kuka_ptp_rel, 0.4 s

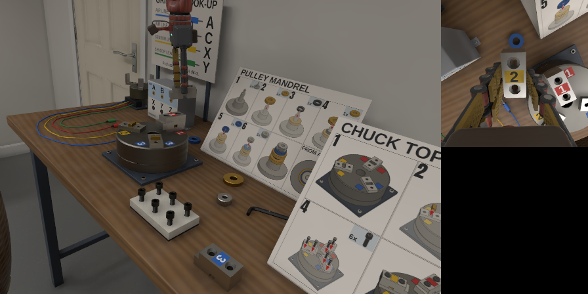R joints 20 24 23 74 -2 52 33, 681 -239 197, 9 -7 -99, -77 -63 -3, 35. Torso joints 253. Camera -149 -656 408, 87 28 -41, 35 -93 11

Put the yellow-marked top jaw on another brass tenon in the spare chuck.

PTP_REL {A1 0.08, A2 -7.46, A3 2.05, A4 8.20, A5 0.56, A6 -1.19, A7 -43.50}
GRIP(0.0)
